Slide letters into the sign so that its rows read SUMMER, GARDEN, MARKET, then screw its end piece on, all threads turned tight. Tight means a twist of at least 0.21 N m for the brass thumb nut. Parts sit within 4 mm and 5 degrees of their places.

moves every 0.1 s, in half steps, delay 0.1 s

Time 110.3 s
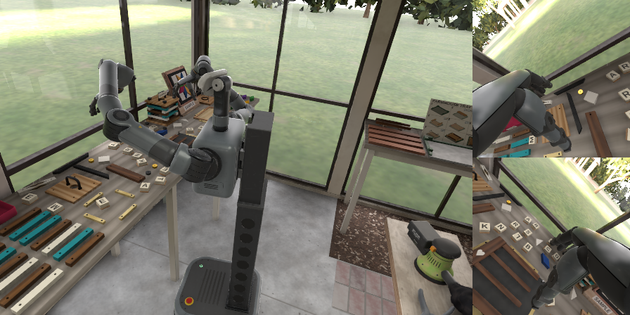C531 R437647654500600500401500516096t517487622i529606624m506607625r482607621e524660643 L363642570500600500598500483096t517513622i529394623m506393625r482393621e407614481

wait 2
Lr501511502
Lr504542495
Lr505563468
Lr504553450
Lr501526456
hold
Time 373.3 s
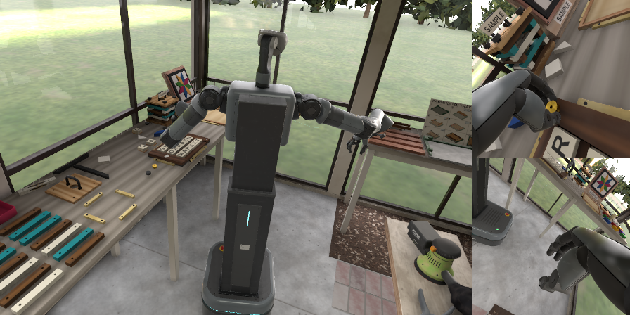C531 R691704636500600500405500532044t517517624i526577625m506577624r487540567e659637569 L421715687499600500532500405019t517470623i525433624m506434624r487459558e426666574

L498502500500600498500
L498504500498600498500
L498504500498598498500r500499499e475454553
L498502500500600498500
L500502502500602498500
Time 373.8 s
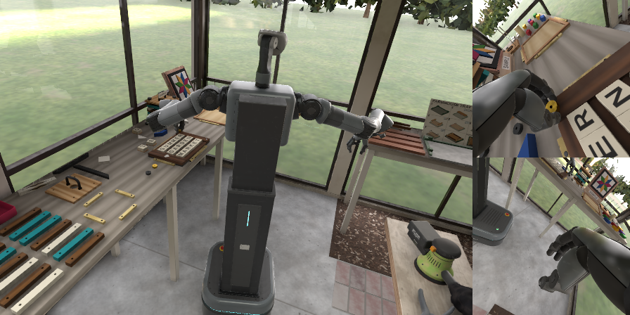C531 R691704636500600500405500532044t517517624i526577625m506577624r487540567e659637568 L421715687499600500445499417019t517470623i525433624m506434623r486458557e416651584

L500502502498604498500
L500500502498604498500
L500500502498604498500
L502500502498604498500
L502500502498594500500
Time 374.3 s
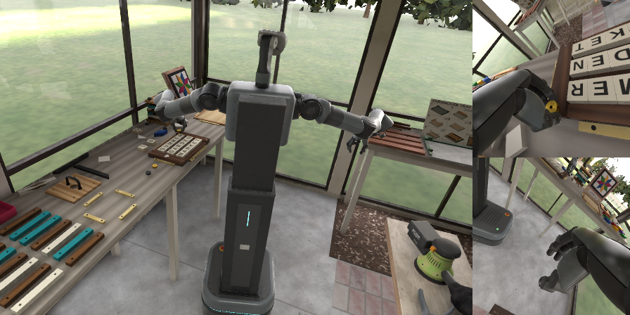C531 R691704636500600500405500532044t517517624i526577625m506577624r487540567e659637568 L421715687500600500400500496019t517470623i525434624m506434623r486457557e425648612

L502500502500580500500t500489497
L502498500500554500500t500495499i500503500m500502500
L502498500t500501500i500499500m500499500
L502500500498506502500
Lt500501500i500498500m500498500
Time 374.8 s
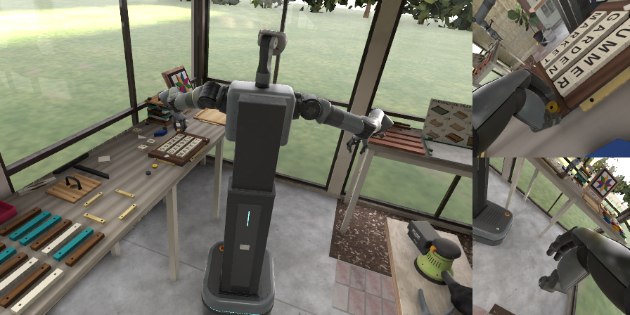C531 R691704637500600500405500532044t517517624i526577625m506577624r487540567e659637568 L421715688500600500410500544022t517472623i525433624m506434624r486457557e433644625

Lt500501500i500498500m500498500
Lt500502500i500498500m500497500
Li500499500m500499500
Li500501500
Lt500502500i500501500r500501502
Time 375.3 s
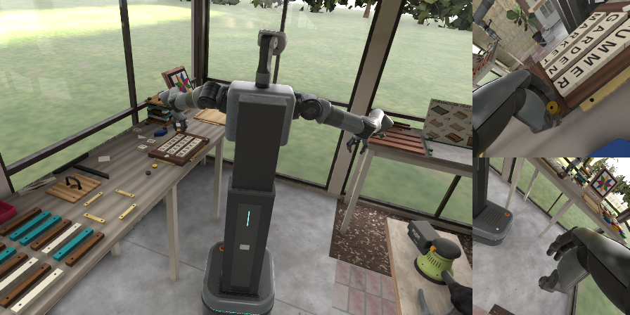C531 R691704636500600500405500532044t517517624i526577625m506577624r487540567e659637568 L421715688500600500410500544026t517474623i526431624m506431624r486457557e433644625

Lt500503500i500499500m500499500r500502506
Lr500503507
Li500498501m500498501r500502506
Lr500500504
Lr500500503
hold
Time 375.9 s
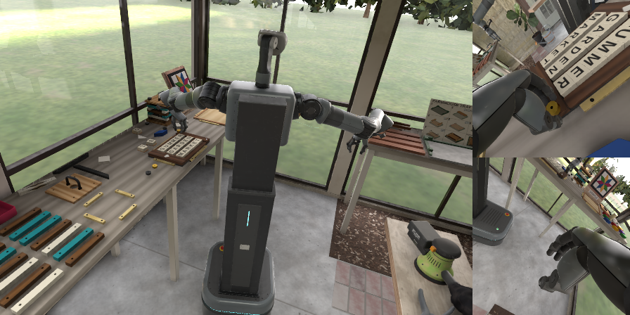C531 R691704636500600500405500532044t517517624i526577625m506577624r487540567e659637568 L421715688500600500410500544031t517477623i526429625m506429625r487460565e433644625

L500500500500484500500
L500500500500456500500
L498500498502430500500
L498500496502410500500
L498500494502400500500e443520385
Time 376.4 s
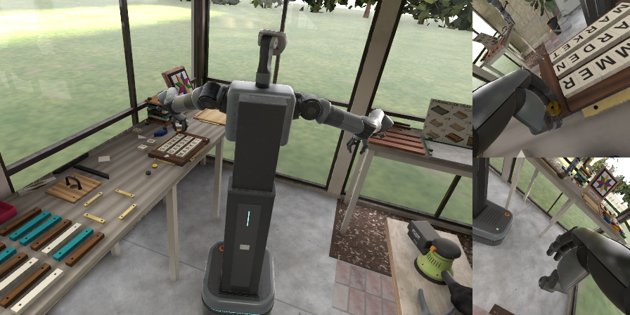C531 R691704637500600500405500532044t517517624i526577625m506577624r487540567e659637568 L421715688499600500400499509031t517477623i526429625m506429625r487460566e424649611

L500500496502398500500
L502500498502396500500i500499500
L502500498502396500500
L500502498502398500500
L502502498502402500500e506528422
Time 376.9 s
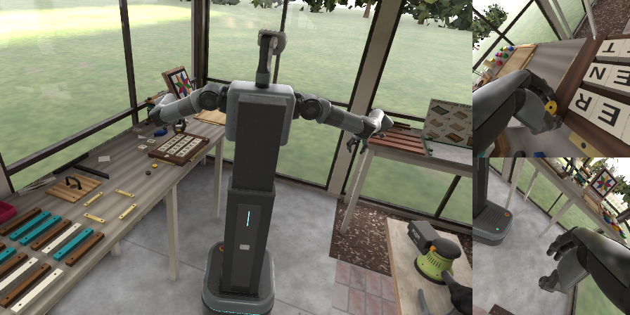C531 R691704637500600500405500532044t517517624i526577625m506577624r487540567e659637569 L421715687499600499434498424031t517477623i526429625m506429625r487460566e415650583

L502500500504402500500e525552437
L502500502504402500500
L502500502502402500500
L502500502502398502500
L502502502502396502500
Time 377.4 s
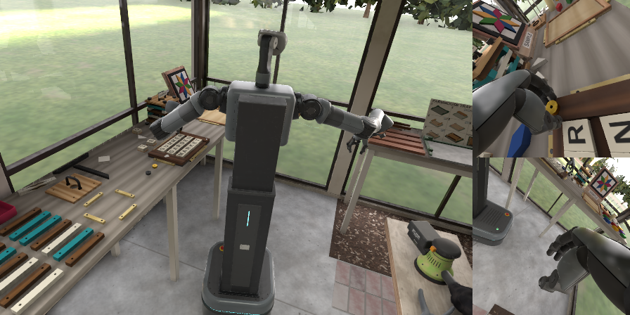C531 R691704636500600500405500532044t517517624i526577625m506577624r487540567e659637568 L421715687501600499518499402030t515476623i526429625m506429625r487460566e425666574

L506502500500396502500t503503501
L502500502500396502500
L502500504500396502500t500501500
L502500502500396502500
L500500502498398502500
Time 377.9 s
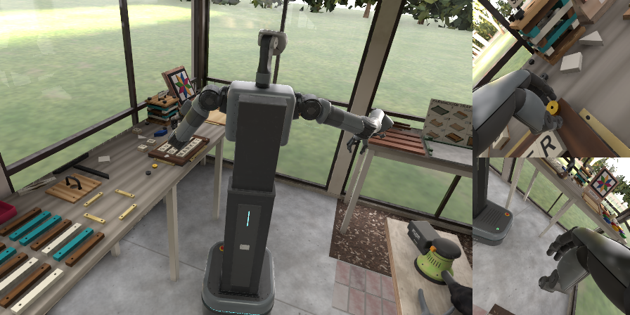C531 R691704636500600500405500532044t517517624i526577625m506577624r487540567e659637568 L421715687501600501591499458032t517478624i526429625m506429625r487460566e445679589

L500500502498404502500t500495500i499506500m500505500
L502498502498418502500t500490500
L504498502498440502500i499506500m500505500
L502498500498470502500t500501500i499506500m500505500
L500500498498504502500t501499499i500503499m500502499e490498496
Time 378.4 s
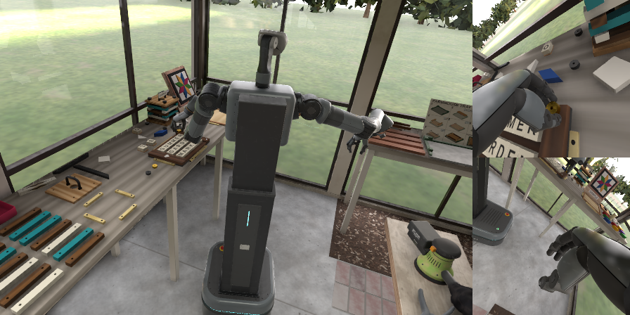C531 R691704637500600500405500532044t517517624i526577625m506577624r487540567e659637568 L421715688500600500596500528022t516472624i525433625m506433625r487460566e456678606

L500502498500538500500t501492498i500506498m500504498r500499499
L500502498500566500500t501485496i499507497m500506497r500500497
L500500496500586500500t501483496i499508498m500506498
L500500496500598500500r500500497
L500500496498602498500r500500497e434484413
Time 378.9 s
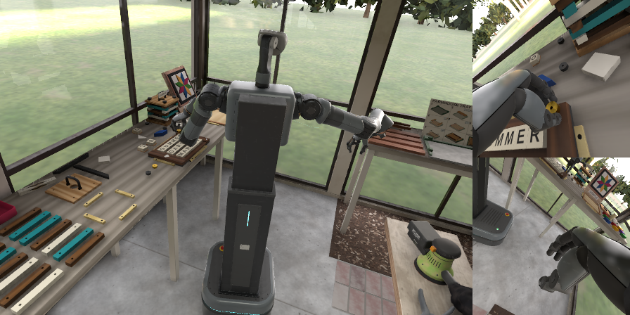C531 R691704636500600500405500532044t517517624i526577625m506577624r487540567e659637568 L421715688500600500599500486020t517472623i525435625m506435624r487460564e449679594

L498502496498604498500r500500497
L498502498500604498500t500486496i499509497r500500497
L500502498500604498500
L498502498500602498500r500499497e425434462
L498502498500602498500
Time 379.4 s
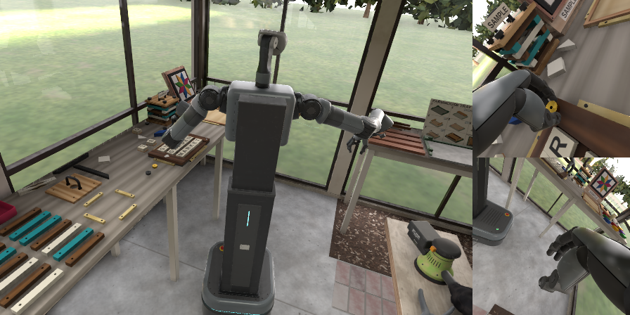C531 R691704636500600500405500532044t517517624i526577625m506577624r487540567e659637568 L421715687500600499538499408019t517471623i525435625m506435624r487460560e427668574

L498502496500600498500
L498504498500598498500r500499499
L496504498498598498500e467446547
L496502500498598498500
L498502500500600498500
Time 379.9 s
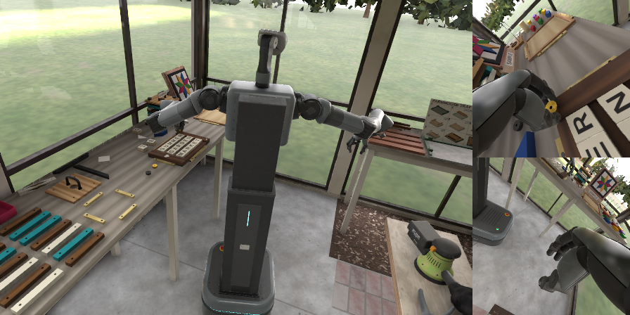C531 R691704636500600500405500532044t517517624i526577625m506577624r487540567e659637568 L421715687499600499450499413019t517470623i525435624m506435624r487458557e415651583

L498502502500602498500
L498502502498604498500
L500500502498604498500
L500500502498604500500
L500500502498598500500
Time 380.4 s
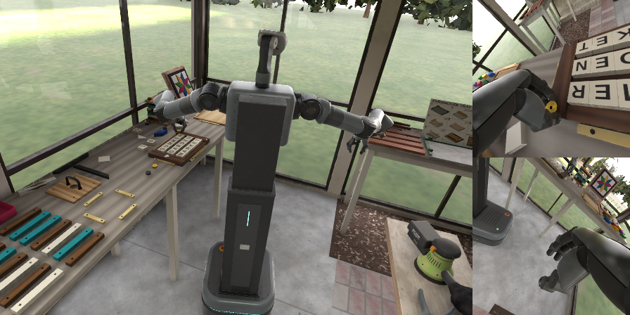C531 R691704636500600500405500532044t517517624i526577625m506577624r487540567e659637568 L421715687500600501401500489019t517471623i525435624m506435624r487458557e423648609

L500498502498584500500
L500498502498566500500t501491498i500505499m500504499r500499499
L500498502498536500500t500498500i500501500m500501500r500499500
Lt500501500i500499500m500499500r500501500
L500500500500502502500t499501500i500499500m500498500r500501501
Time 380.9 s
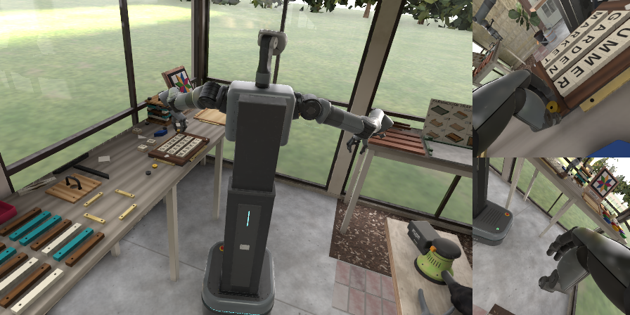C531 R691704637500600500405500532044t517517624i526577625m506577624r487540567e659637568 L421715688501600500410501544021t518472624i525434625m506435624r486457557e433644625

L500500500t499502500i500499500m500498500
Lt499502500i500498500m500497500
Lt500504500i500496500m500496500
Lm500497500
Li500498500r500501503
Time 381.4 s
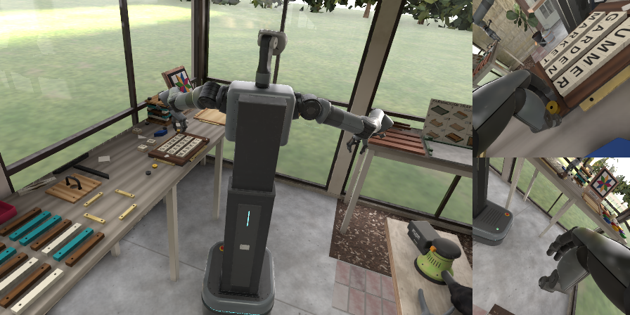C531 R691704637500600500405500532044t517517624i526577625m506577624r487540567e659637568 L421715688500600500411500545028t517475624i526430625m506430624r487458557e433644625

Lr500501505
Lt500501500r500501505
Lr500500506
hold
Lr500500503
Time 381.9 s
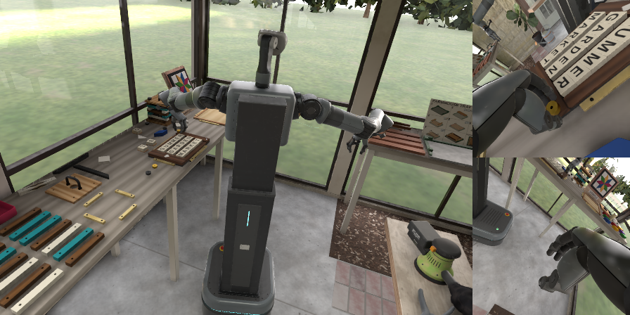C531 R691704636500600500405500532044t517517624i526577625m506577624r487540567e659637568 L421715688500600500411500545031t517477624i526429625m506429625r487460563e433644625

hold
L500500500500492500500
L502500498500470500500r500500501
L502498498500446500500
L498498496500424500500
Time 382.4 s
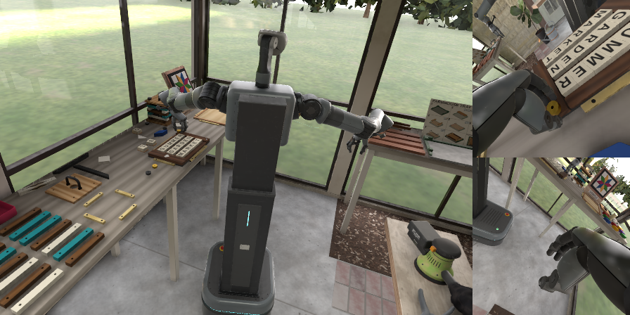C531 R691704637500600500405500532044t517517624i526577625m506577624r487540567e659637568 L422715688500600500405500531031t517477624i526429625m506429625r487460567e429647619

L498500498500410500500
L500500498502404500500e448516393
L502500498502404500500
L500500498502406500500
L500500498502404500500
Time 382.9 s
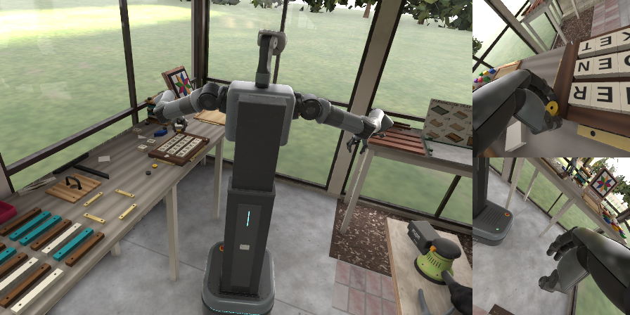C531 R691704637500600500405500532044t517517624i526577625m506577624r487540567e659637568 L421715687499600499413499451031t517477624i526429625m506429625r487460567e417650592

L500500498502404500500
L500502498502406500500
L500500500502408500500e507522442
L502500500504412500500
L502500502504422502500
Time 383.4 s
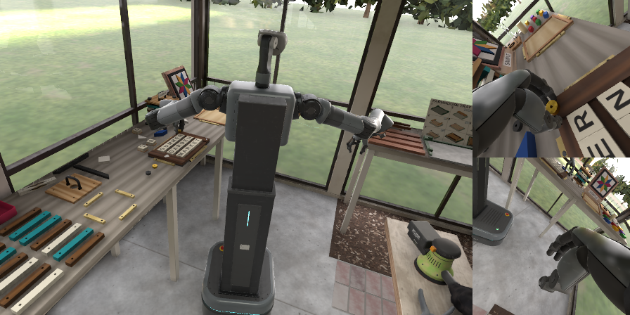C531 R691704636500600500405500532044t517517624i526577625m506577624r487540567e659637568 L421715687500600499480499402031t517477624i526429625m506429625r487460567e417654575

L502498502502438502500
L500500502502464500500
L502502500
hold
Lt503502500
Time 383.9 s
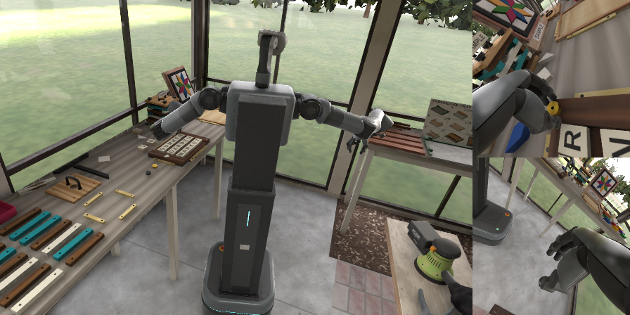C531 R691704637500600500405500532044t517517624i526577625m506577624r487540567e659637568 L421715687501600501517500401030t515476623i526429625m506429625r487460567e421661573

hold
L502502500t504502500
Lt503498501i500504500m500503500
Lt502496501i499506500m500505500
Lm500505500
L500500500t499495500i499506500m500505500
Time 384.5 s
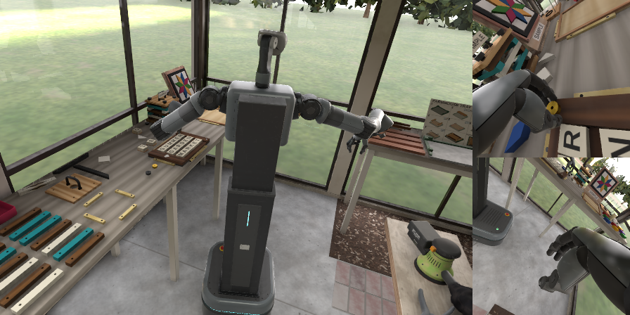C531 R691704636500600500405500532044t517517624i526577625m506577624r487540567e659637568 L421715687500600500517500401024t517474624i525433625m506434625r487460567e421661573

Lt499499500i500501500m500505500
Lt500498499i500502499m500501499
Lt502484495i499508497m500506497r500500498
Lt503473491i499514496m500510495r500500497
L500498500500506500500t503475492i499513496
L500498500500530500500r500500497
L498500502498558500500t503477492r500500497
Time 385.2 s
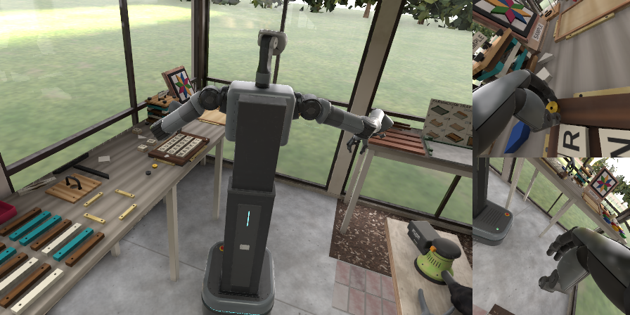C531 R691704636500600500405500532044t517517624i526577625m506577624r487540567e659637568 L421715687500600500513500401019t517471623i525435625m506436624r487460564e419659574

L498500500498578500500
L498500500498588500500t502474490i499514495m500511495r500500497e473448539
L498500500500592500500t502471489i499516495m500512495
L500500502500596498500t501469487i498518493m500514494r500500497
L500500502498600498500r500499497
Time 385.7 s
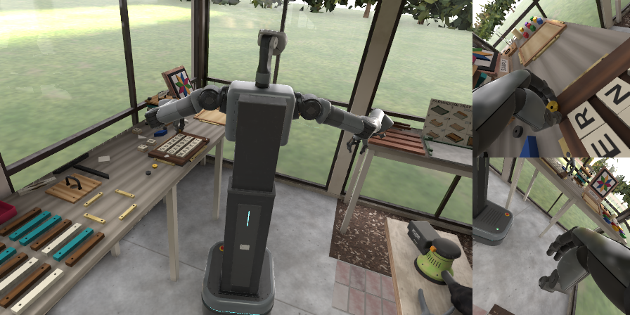C531 R691704636500600500405500532044t517517624i526577625m506577624r487540567e659637568 L421715687499600500442499419018t519470623i525435625m506437624r487459560e414648585

L500500502498604498500m500513495
L502498500500598498500i498519494m500512495
L502498500500584500500t498470487r500499499
L504498498498558500500
L504498496498528500500t494470487i498521492r500499499
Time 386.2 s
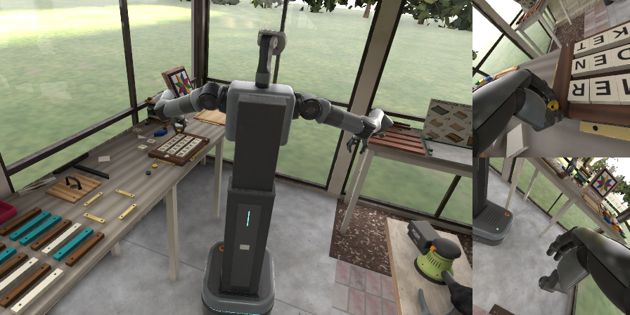C531 R691704637500600500405500532044t517517624i526577625m506577624r487540567e659637568 L421715688500600501401500487017t524469623i525433625m506439623r487458557e422648608

hold
hold
Lt495478492i499515496m500507497
Lt504494498i500505499m500502499
Lt505500500i500501500m500499500
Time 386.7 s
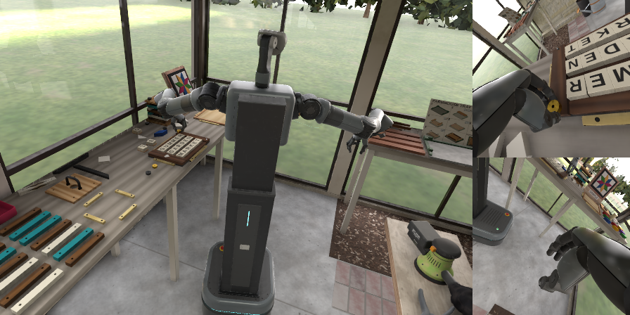C531 R691704637500600500405500532044t517517624i526577625m506577624r487540567e659637568 L421715689500600501400500494017t517470623i525433625m506439623r486457556e423647609

Lt505501500i500499500m500498500
Lt505501500i500498500m500497500
Lt504500500i500497500m500497500
Lt501504500i500495500m500493501r500501502
Lt496504500i500497500m500492501r500501505
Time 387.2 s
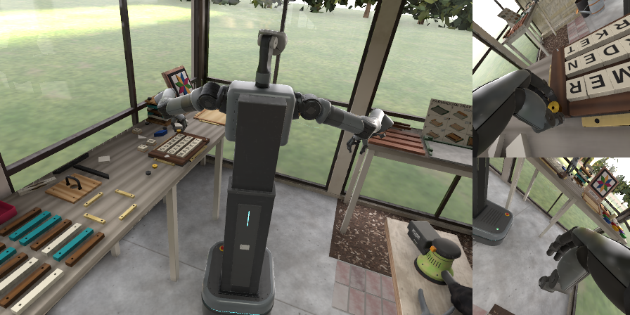C531 R691704636500600500405500532044t517517624i526577625m506577624r487540567e659637568 L421715688500600500400500494025t524474624i526430625m506436623r486457556e422647609

Lt494504500r500501505
Lt495501500i500501499m500497500r500501505
Lt497500500r500501505
Lt498500500r500501505
hold
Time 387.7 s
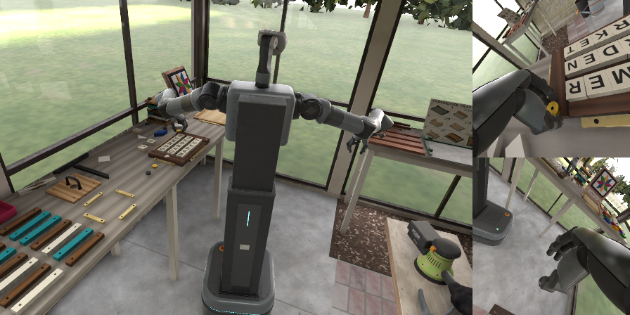C531 R691704636500600500405500532044t517517624i526577625m506577624r487540567e659637568 L421715688500600500400500494032t518478624i526429624m506429624r487459564e423648609

hold
L500480498
L500458494500502500500t500503500i500496500m500497500
L505434472500506500500t500504500m500496500
L511422444500510500500
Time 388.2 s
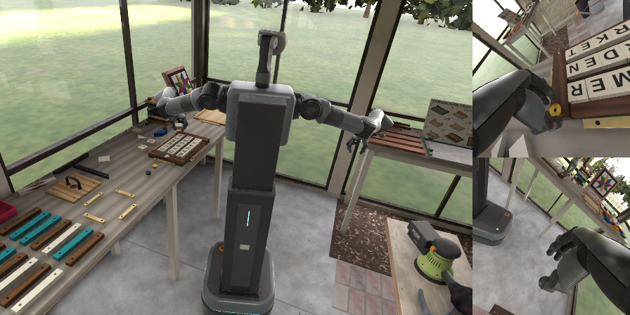C531 R691704637500600500405500532044t517517624i526577625m506577624r487540567e659637568 L421709687500600500400500495035t517479624i526427624m506427624r487460566e419645604

L516420424500512500500
L518428412498516500500
L518434406498518498500e464448415
L516440404498516498500e470442415
L510444400498516498500
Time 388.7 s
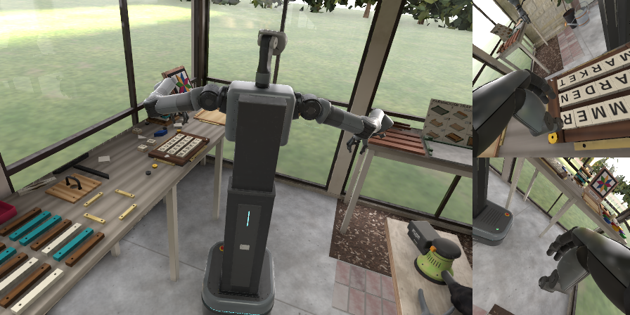C531 R691704636500600500405500532044t517517624i526577625m506577624r487540567e659637568 L425689665500600501400499508040t517481624i526425624m506425624r487460566e408633582

L506450396498518498500
L498458392498518498500
L490466392498518498500
L478480391498518500500
L468494391498516500500
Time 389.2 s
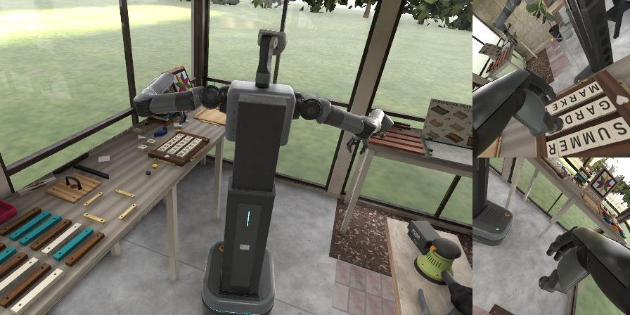C531 R691704636500600500405500532044t517517624i526577625m506577624r487540567e659637568 L425679640500600501403500522040t517481624i526425624m506425624r487460566e407628562

L462514393498514498500
L460534397498512498500e530514421
L460552405498508500500e530508431
L462564411498506500500e531508439
L466572417498504500500e529506449
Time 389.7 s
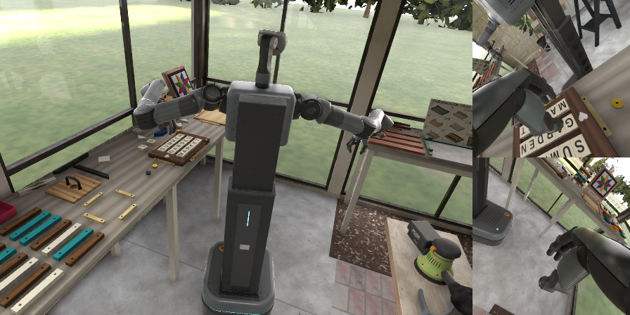C531 R691704636500600500405500532044t517517624i526577625m506577624r487540567e659637568 L416684613500600501406500534040t517481624i526425624m506425624r487460566e414632540

L468578421e529508455
L470582427498502502500e525510465
L473580433
L479564450
L487544468500500500500
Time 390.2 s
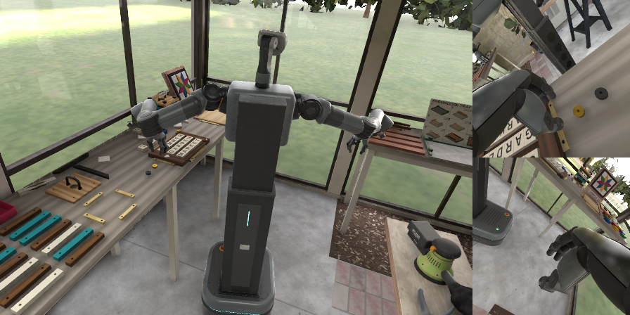C531 R691704636500600500405500532044t517517624i526577625m506577624r487540567e659637568 L407706591500600500407500536040t517482624i526425624m506425624r487460566e422635529

L494524484
hold
hold
hold
hold
L500512498
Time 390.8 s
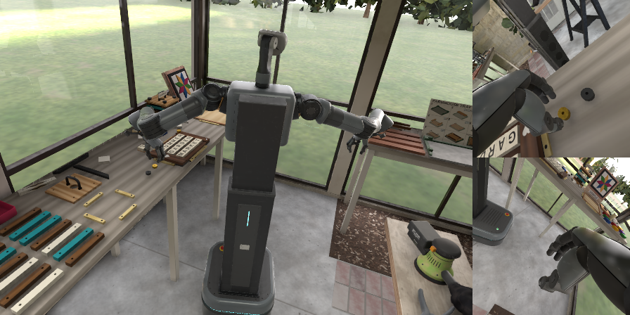C531 R691704636500600500405500532044t517517624i526577625m506577624r487540567e659637568 L406711588500600500407500536040t517482624i526425624m506425624r487460566e423636528

L500526496
L500534498
L500536498t500496500i500502500m500502500
L500534498t500494500i500504500m500504500
L500530500
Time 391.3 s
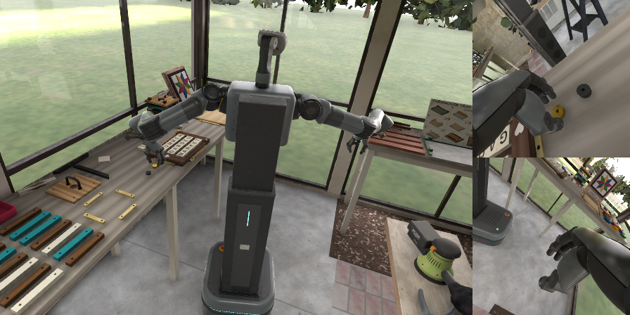C531 R691704636500600500405500532044t517517624i526577625m506577624r487540567e659637568 L406718588500600500407500536038t517480624i526426624m506425624r487460566e423639530

L500518500t500495500i500504500m500504500
Lt500496500i500504500m500504500
Lt500496500i500504500m500504500
Lt500496500i500504500m500504500
Lt500496500i500504500m500504500
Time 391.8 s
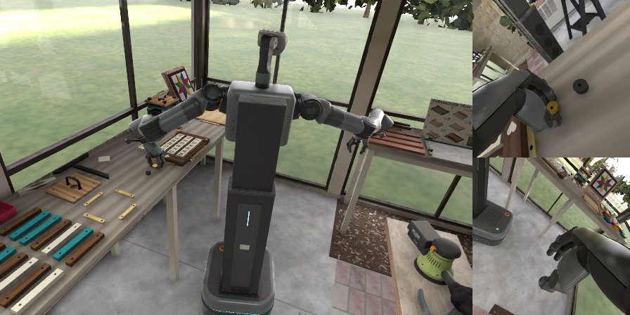C531 R691704636500600500405500532044t517517624i526577625m506577624r487540567e659637568 L406721588500600500407500536025t517474624i525432624m506432624r487460566e423640530

Lt500501500i500504500m500504500
L500496500i500499500m500504500
L500482500m500504500
L502462502m500505500
L506438508500498500500t500491498i500505499m500501499
